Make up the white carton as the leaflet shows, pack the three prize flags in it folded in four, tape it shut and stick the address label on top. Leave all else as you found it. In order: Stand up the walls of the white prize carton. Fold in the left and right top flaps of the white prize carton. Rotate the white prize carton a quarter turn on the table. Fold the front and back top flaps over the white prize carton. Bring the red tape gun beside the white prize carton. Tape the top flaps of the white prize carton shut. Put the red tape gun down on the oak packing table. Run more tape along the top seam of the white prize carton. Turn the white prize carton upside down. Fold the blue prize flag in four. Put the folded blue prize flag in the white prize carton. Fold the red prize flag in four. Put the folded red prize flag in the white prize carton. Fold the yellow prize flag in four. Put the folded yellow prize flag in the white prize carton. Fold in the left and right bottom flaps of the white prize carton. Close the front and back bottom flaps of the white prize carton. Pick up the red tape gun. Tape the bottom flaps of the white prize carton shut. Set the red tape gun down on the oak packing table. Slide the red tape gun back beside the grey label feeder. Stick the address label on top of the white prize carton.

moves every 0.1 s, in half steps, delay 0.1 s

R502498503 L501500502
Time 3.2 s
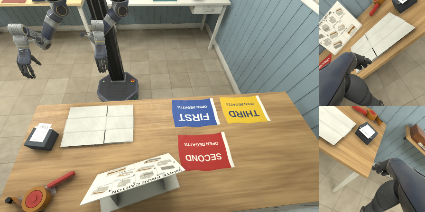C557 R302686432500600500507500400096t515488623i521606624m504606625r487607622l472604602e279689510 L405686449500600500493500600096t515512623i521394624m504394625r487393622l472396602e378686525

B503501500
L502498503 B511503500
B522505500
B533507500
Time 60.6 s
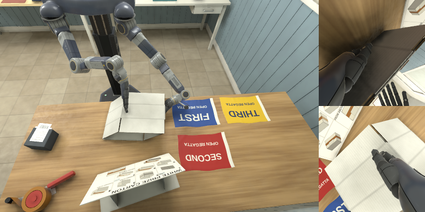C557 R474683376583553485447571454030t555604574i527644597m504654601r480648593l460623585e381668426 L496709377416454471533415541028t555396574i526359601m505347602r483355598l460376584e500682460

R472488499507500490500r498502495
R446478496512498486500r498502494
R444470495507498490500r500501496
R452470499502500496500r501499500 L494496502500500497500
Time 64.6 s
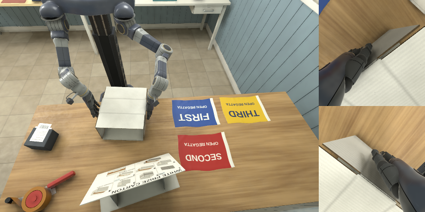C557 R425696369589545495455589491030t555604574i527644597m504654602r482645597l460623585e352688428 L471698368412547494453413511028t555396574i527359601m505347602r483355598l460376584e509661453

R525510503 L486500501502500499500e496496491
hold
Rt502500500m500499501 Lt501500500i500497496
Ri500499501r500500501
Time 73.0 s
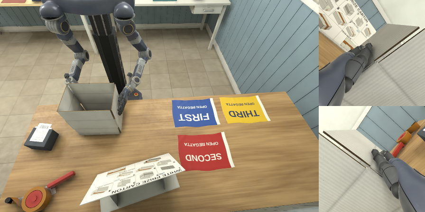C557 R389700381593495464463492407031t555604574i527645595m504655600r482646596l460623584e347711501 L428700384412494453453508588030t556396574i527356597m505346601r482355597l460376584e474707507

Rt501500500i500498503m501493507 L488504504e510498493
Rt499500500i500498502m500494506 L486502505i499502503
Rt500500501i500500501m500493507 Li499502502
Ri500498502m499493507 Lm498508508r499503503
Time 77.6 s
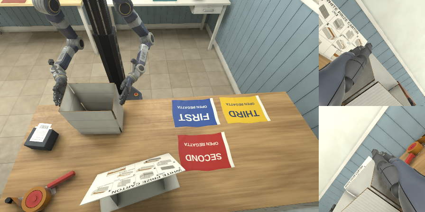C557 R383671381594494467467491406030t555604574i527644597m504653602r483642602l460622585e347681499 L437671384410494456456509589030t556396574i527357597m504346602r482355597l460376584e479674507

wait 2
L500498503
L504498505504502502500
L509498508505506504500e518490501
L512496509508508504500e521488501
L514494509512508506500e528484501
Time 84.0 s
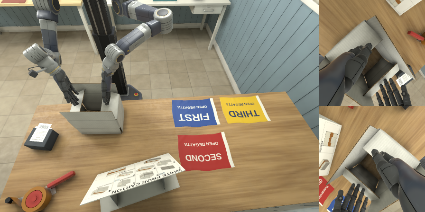C557 R405658369592538493462588472030t555604574i527644597m505654602r481646595l460622585e339664434 L416659370410538480458412523030t556396574i527357597m506346601r483357600l460376584e504604442

R512532496510500503500r501499502 L485534497512500499500m496503504e476510475
R504520499 L490522500m496504504r500499499e487508487
Rm498500499 Lm496503503
R501504504m498501498 L498502504
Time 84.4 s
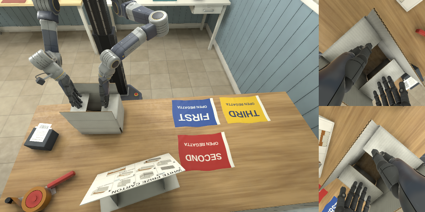C557 R408664368591542495458588478030t555604574i527644597m506652603r482644598l460622585e341663432 L413665368411542483455412517029t556396574i527357597m504347603r483356598l460376584e500605437

Rm498501498
Lm498500500
Rm497501499 Lm499499500
R498506501 L498506501m499499499
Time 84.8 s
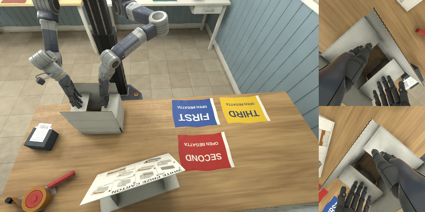C557 R408664368591542495458588477030t555604574i527644597m505653601r482644598l460622585e341663433 L413665368411542483456412517028t556396574i527357597m503349604r482355598l460376584e500605437

R498510501502498499500 L498510501503500500500
R500514500504498499500m497500501 L498514501m500500499
R500516500 L500516503502502503500m500498498
R498516501m497500500 L501514502m500499499
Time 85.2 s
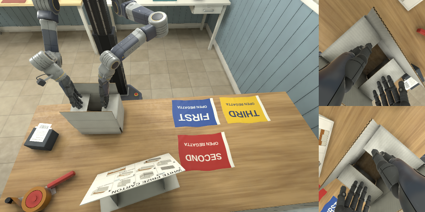C557 R408666368591542496458588478030t555604574i527644597m505653602r482644598l460622585e341663433 L413666368411542484455412516029t556396574i527357597m503349604r482355598l460376584e499606436

R497514502m498499501 L501514502501500502500m500499499
R498514504 L501514502m500498498
R497516502m498501498 L501514502
R498514501503500498500 L503514500501500502500m500498498
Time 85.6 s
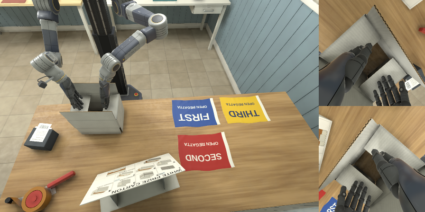C557 R408668368591542496458588478030t555604574i527644597m504653603r482644598l460622585e341664434 L413668368410542485456411515029t556396574i527357597m504348603r482355598l460376584e499608436

R497514500 L504514502
R497514500503500498500 L504514502503500500500m501498498
R496516501 L506514501
R494516502m499501499 L504514502m500498497
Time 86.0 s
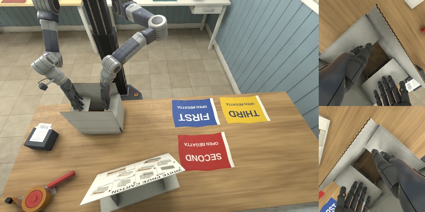C557 R408670367591542497459589480030t555604574i527644597m504653602r482644598l460622585e341664434 L413671368410542485456411514029t556396574i527357597m504347603r482355598l460376584e499609436

R494514502 L507514502m500497496
R494514502m499501499 L507512502m500498497
R492514503 L507512502
R491512502 L507512502
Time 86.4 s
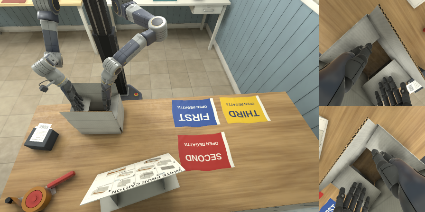C557 R407673367591541497459589480030t555604574i527644597m504652603r482644598l460622585e340665435 L414673368410542485456411514030t556396574i527357597m504347602r482355598l460376584e499611436

Rm499502498 L505510504
R496506501 Lm500498497
Rm499503497
Rm500503496
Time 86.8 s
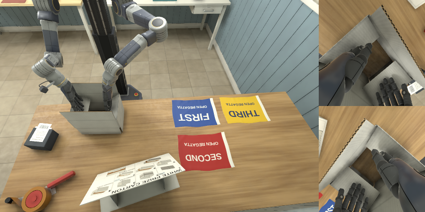C557 R406674367591541497459589480029t555604574i527644597m504652603r482644598l460622585e340666436 L415675368410542485456411514029t556396574i527357597m505347602r482355598l460376584e499612437

Lm499498498
Rm500503496 Lm499498497
hold
Lm499499498
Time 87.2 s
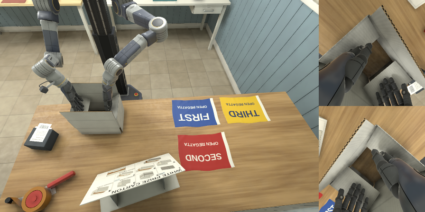C557 R406674367591541497459589480030t555604574i527644597m504652603r482644598l460622585e340666436 L415675368410542485456411514029t556396574i527357597m505347602r482355598l460376584e499612437

L501502502m499497497
Lm499496496
Rm500503496 Lm500496496
Lm500498498
Rm501503497 Lm500499499
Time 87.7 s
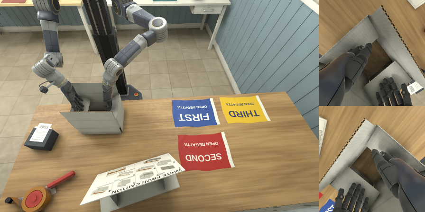C557 R406674367591541497459589480030t555604574i527644597m504653602r482644598l460622585e340666436 L415675368410542485456411514030t556396574i527357597m504346601r482355598l460376584e499612437

Rm501504496
Rm501503497
Lm500498498
Rm500503496
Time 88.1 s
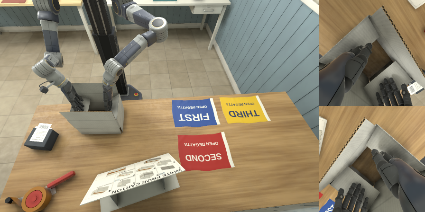C557 R406674367591541497459589480030t555604574i527644597m504653602r482644598l460622585e340666436 L415675368410542485456411514029t556396574i527357597m505347603r482355598l460376584e500612437

hold
Lm499497497
hold
Lm499497496
Lm499499499
Lm499497496
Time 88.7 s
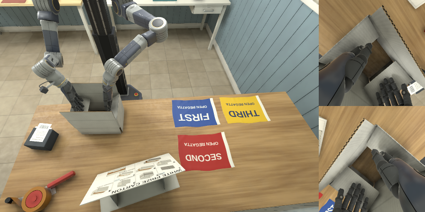C557 R406674367591541497459589480030t555604574i527644597m504653602r482644598l460622585e340666436 L415675368410542485456411514030t556396574i527357597m504347603r482355598l460376584e499612437

hold
Lm499496494
hold
Lm499496494
Lm499496493
Lm499495493
Lm499495492
Lm499495492
Lm499495491
Rm501504495 Lm499495491
Lm499495491
Lm499495490
Lm499495489
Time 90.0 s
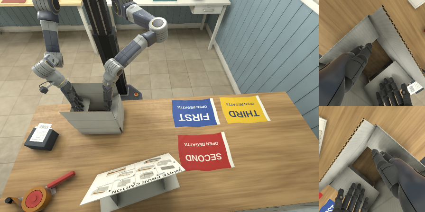C557 R406675367591541497459589480030t555604574i527644597m504653602r482644598l460622585e340666436 L415675368410541485457411514029t556396574i527357597m504347603r482355598l460376584e500612437

Lm499496491
Lm499495491
Rm500504496 Lm499495493
Lm500495494
hold
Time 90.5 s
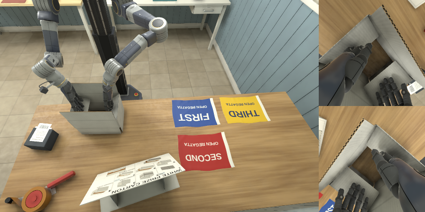C557 R406675367591541497460589480030t555604574i527644597m504653602r482644598l460622585e340666436 L415675368410541485457411514030t556396574i527357597m504346597r482355598l460376584e500613437

Rm500504494 Lm500496496
Rm500505494 Lm500496497
Rm500504495
Lm500497498
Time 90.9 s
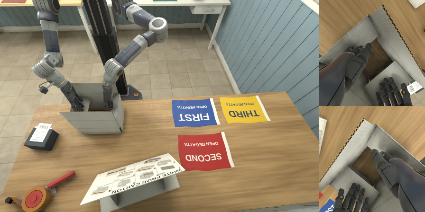C557 R406675367591541497460589480030t555604574i527644597m504654602r482644598l460622585e340666436 L415675368410541485457411514030t556396574i527357597m504345597r482355598l460376584e500613437

R501492502 L497492502
R507478502m500504494 L491478502e496480495
R509468506498500501500e499484483 L487468503497500500500m500498497
R508466507497500502500m500503496 L490466503m500498498
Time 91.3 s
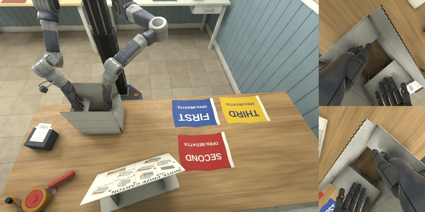C557 R407673367591541497460589480031t555604574i527644597m504655600r482644598l460622585e340666435 L414673368410541485457411514031t556396574i527357597m504344598r482355598l460376584e499611436

R502464506496500501500m500501498 L494464505496500498500m500498499
R500464507494500499500m500501499 L498464507494500499500
R495464506493500498500m501500500 L503466508494500502500m500500501
R490466507492500496500m500501499 L509466508492500503500m500503503
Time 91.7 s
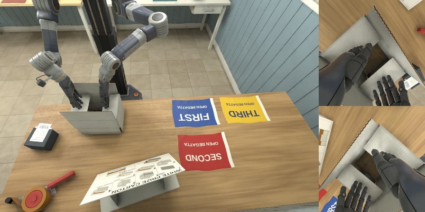C557 R408665368591541496459588478032t555604574i527644597m505656598r482644598l460622585e340663433 L413665368410541484456412516032t556396574i527357597m504343597r482355598l460376584e500605437

R483466508492500493500m500497503 L514464509491500504500m500503504
R476466508493500490500m499497504 L520464513490500507500m500503503
R480474507494500492500 L516474511492500506500
R491488504m500499502
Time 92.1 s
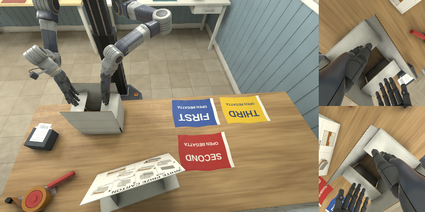C557 R405657369593537493463589473031t555604574i527644597m505655600r482644598l460622585e339664434 L416658370409537481459411522030t556396574i527357597m504346601r482355598l460376584e505604442

hold
hold
L498500501
hold
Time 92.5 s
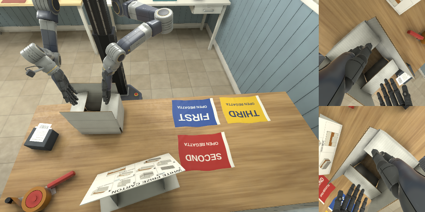C557 R404656369593535493464589472030t555604574i527644597m504654602r482644598l460622585e338664434 L417656370409536480460411523030t556396574i527357597m504347602r483355598l460376584e506604443

R502502503 L497502502
R511516502504500505500 L487514500505500496500
R520530497507500510500 L478528494508500494500e474500469
R519536495509500508500 L478538491508500494500e469506466
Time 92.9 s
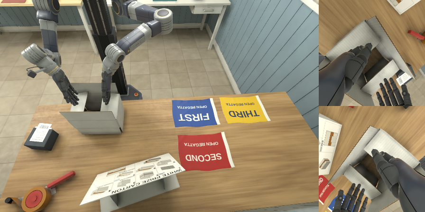C557 R405658369593537493463589473030t555604574i527644597m504654602r482644598l460622585e339664434 L416658370409537481459411522030t556396574i527357597m504347602r483355598l460376584e505604442

R515540496508500504500 L485542494509500496500e475510474
R506542498506500505500e504504499 L490542497509500496500e480518480
R502540499505500506500e500502503 L496540498505500494500e483518485
R499540498503500508500e499502506 L500540500504500495500e485516487
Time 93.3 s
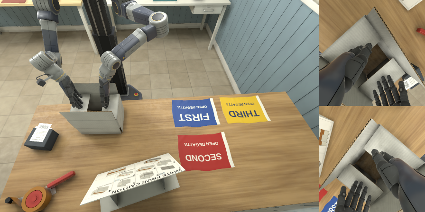C557 R408667368591542496458588478030t555604574i527644597m505653602r482644598l460622585e341664433 L413667368411542484456412516030t556396574i527357597m505347602r483355598l460376584e499606436

R497536500502500506500m499500499e500502503 L503534500504500495500
R498522501502500503500m499500499 L500520500502500496500m499500500
hold
L500500503
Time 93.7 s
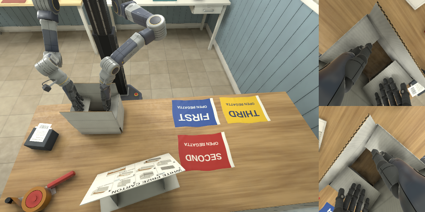C557 R408674367589546497454587480029t555604574i527644597m505652603r482644598l460622585e340664434 L413674368412546485452413514029t556396574i527357597m505348603r483355598l460376584e497608434

Rm498501499 L500500503500500500500m499499499
R498500501
R498504501m498501498 L501504502502500499500
R497508500501500502500m498502498 L501508502m499498498
R497512500502500503500m499502498 L500512500502500499500
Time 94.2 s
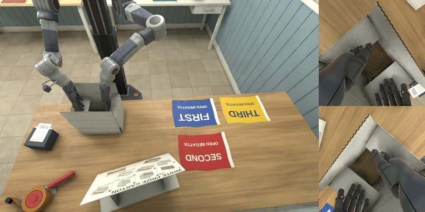C557 R408675367588547497454586480029t555604574i527644597m504651604r482644598l460622585e340664434 L414675368413547485451414513029t556396574i527357597m505349604r483355598l460376584e497608434

R497512500 L500512500503500498500m498497497
R496510501501500502500m499503497 L501510502
R494510502 L502510503502500499500m499497497
R494510502501500502500m499503496 L504510502500500497500m499497496
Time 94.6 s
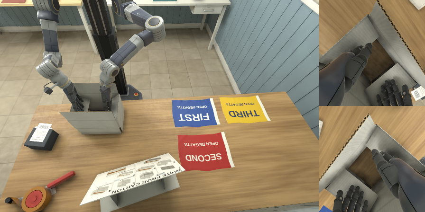C557 R407677367587548498452586481029t555604574i527644597m504652604r482644598l460622585e340664434 L414678367414548486450414512029t556396574i527357597m504347603r483355598l460376584e496609433

R494508502m500504496 L504508502
R494508502500500503500 L505508504500498497500
R492510503 L505508504
R491508502500502503500m499504495 L504508502500500497500m498495494
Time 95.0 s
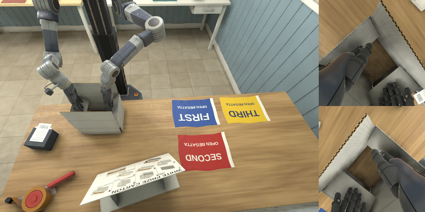C557 R406679367587550498451585481030t555604574i527644597m504653603r482644598l460622585e340664434 L415680368415550486448415512029t556396574i527357597m505349605r483355598l460376584e496610433

R491508502501502504500m499504495 L507508502
R491508502501500504500 L507508502500500497500m498495493
R493506500 L504506502m498496494
Rm498504494 Lm499496493
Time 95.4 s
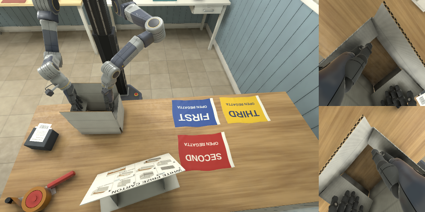C557 R405681367585552498449584481030t555604574i527644597m505654602r482644598l460622585e340665435 L416682368416552487447416512029t556396574i527357597m504347603r483355598l460376584e496610433

hold
Rm499503495 Lm499495492
Rm499503495 Lm499495492
Rm499504494 Lm499495492
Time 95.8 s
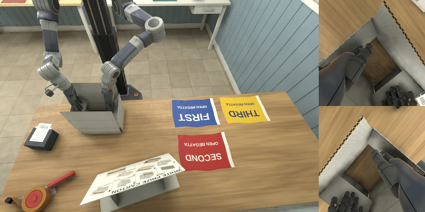C557 R405682367585552498448584481030t555604574i527644597m504653603r482644598l460622585e340665435 L416682368416552486447416512029t556396574i527357597m504348604r483355598l460376584e496610433

Rm499504493 Lm499495491
Rm499505492 Lm499495491
Rm499505492 Lm499494490
Rm499505492 Lm500494489
Rm499505491 Lm500493488
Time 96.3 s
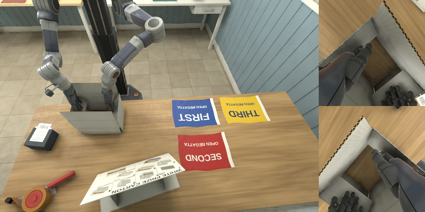C557 R405682367585552498448584481030t555604574i527644597m504653603r482644598l460622585e340665435 L416682368416552486447416512030t556396574i527357597m504346602r483355598l460376584e496610433

Rm499506490 Lm500493487
Rm499507489 Lm500493487
Rm499507487 Lm500496491
Rm499507487 Lm500497494
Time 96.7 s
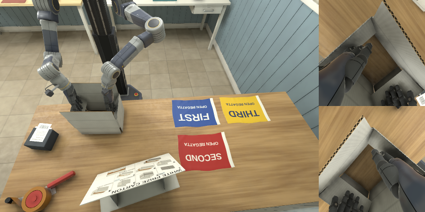C557 R405682367585552498449584481030t555604574i527644597m504654602r482644598l460622585e340665435 L416682368415551487447416512032t556396574i527357597m504343594r483355598l460376584e496610433

Rm499508486 Lm500497497
Rm500505489 Lm500497498
Rm500504492 Lm500498499
Rm500503495 Lm500498499
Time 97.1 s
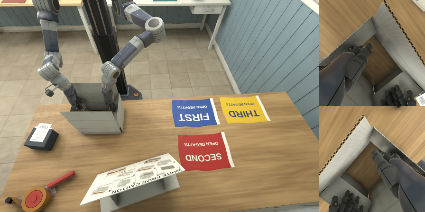C557 R405682367586552498449584481032t555604574i527644597m504657593r482644598l460622585e340665435 L416682368415551486447416512031t556396574i527357597m504343595r483355598l460376584e496610433

Rm500503497 Lm500498499
R497496502m500502498 L501496502
R504484502499500498500m500502499 L493484500500500503500m500498499
R510470503500500493500m500502499 L486470501498500507500m500498498
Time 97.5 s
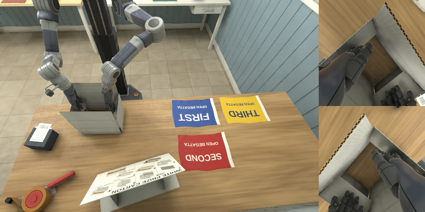C557 R405681367586551498449584481032t555604574i527644597m504657594r482644598l460622585e340665435 L416681368415551486447416511031t556396574i527357597m504344598r483355598l460376584e496610433

R511462504498500491500m500501500 L485464504496500508500
R510460507496500491500m501501500 L486460505496500508500m500499500e505486504
R508456507496500491500m501501500 L489456506495500506500
R502454506497500492500m501501500 L495454506495500506500m500500501
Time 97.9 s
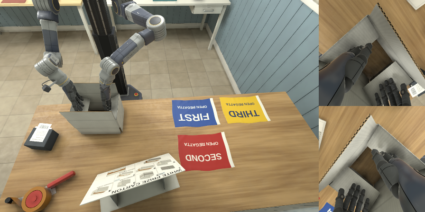C557 R408673368589545497455587480032t555604574i527644597m504657596r482644598l460622585e341664434 L413673368412546485453413514031t556396574i527357597m504344598r483355598l460376584e497608434

R499454506495500494500 L499454506495500506500m500501501
R496454505495500494500 L505454506495500506500
R494450505495500496500m500496506 L516448508494500505500m500502502e517482519
R492448506e495480481 L523446510491500504500m500502502e523480527
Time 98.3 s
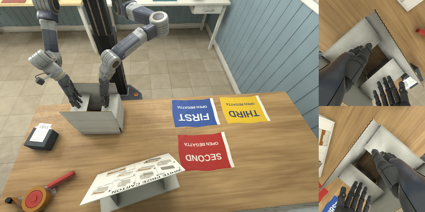C557 R408662368591541495459588477032t555604574i527644597m505658596r482644598l460622585e341663433 L414663369410541483457412517031t556396574i527357597m504345600r483355598l460376584e500605437

R492448506497500500500m499496505 L533450510491500504500e531492534
R492448506494500499500m499500500 L543458510489500506500e533498540
R493450508494500499500m500500499 L548472511486498508500e538510549
R494448509494500499500m500499500 L553476510483498508500e536516553
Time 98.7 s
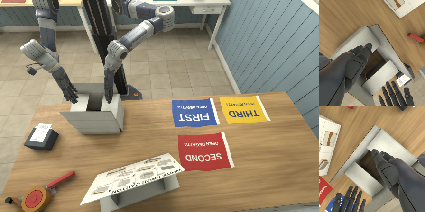C557 R406651369591541494459587474031t555604574i527644597m504655601r482644598l460622585e340659429 L422653370409536479460412524030t556396574i527357597m504347602r483355598l460376584e507602445

R495450514489500498500e500488487 L557484509483498508500e535522556
R495454516483500498500 L559488508483498508500
R495458519479500499500 L558490511483498508500
R495464524479500499500 L558492511483498508500
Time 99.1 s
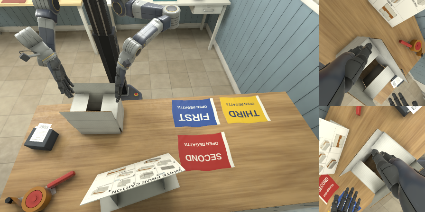C557 R406640371591539489460585466030t555604574i527644597m504653602r482644598l460622585e340656426 L436649371408527474464413535030t556396574i527357597m504347602r483355598l460376584e515606458

R497460522478502497500 L557490509483496508500
R497462522478502497500 L559492508485496507500e514538555
R497464522479500499500 L559492508485498507500e510538553
R496468521482500499500 L552494508485498507500e504536542
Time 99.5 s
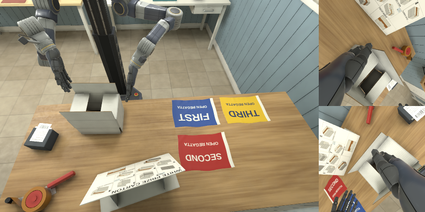C557 R405632376592536482460578452030t555604574i527644597m504653602r482644598l460622585e339657428 L449647373407519468468416544030t556396574i527357597m504347602r483355598l460376584e520615472

R497480512489500498500 L529496505491498504500
hold
hold
hold
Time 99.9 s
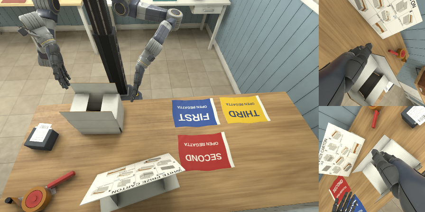C557 R405628378592534479460575447030t555604574i527644597m504653602r482644598l460622585e339658428 L455646373407514467470418549030t556396574i527357597m504347602r483355598l460376584e521620478

hold
hold
R496498505 L496496505
hold
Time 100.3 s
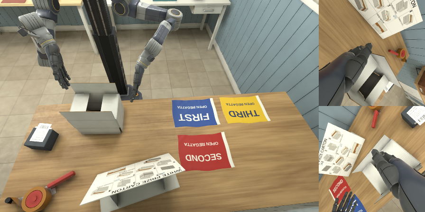C557 R405628378592534479460575447030t555604574i527644597m504653602r482644598l460622585e339658428 L455646373407514467470418549030t556396574i527357597m504347602r483355598l460376584e521620478

R497500502
L496500501
hold
Ri500499500
Rt512490506i499494506m500497503
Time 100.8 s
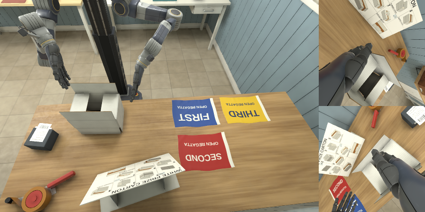C557 R405629378592534479460575447030t555604574i527644597m504653602r482644598l460622585e339658428 L455646373407514467470418549030t556396574i527357597m504347602r483355598l460376584e521620478

Rt523465523i497487513m500486513r501494506l501499502
Rt512435540i495473522m500476518r503483514l503497505
Rt475414544i496472519m500464518r504478517l507490511
Rt444419528m500467511r503477515l510484515
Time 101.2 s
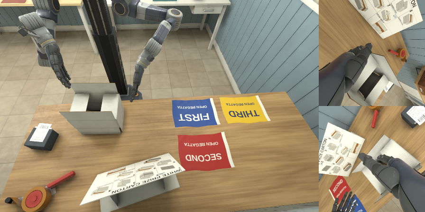C557 R405628378592534479460575447048t577571596i524629611m504639614r484637605l461622587e339658428 L455646373407514467470418549030t556396574i527357597m504347602r483355598l460376584e521620478

Rt450452511i499488506r502483509l507488510
Rt473473498r501485506
Rt490489497l502497502
Rt493494498l502498502
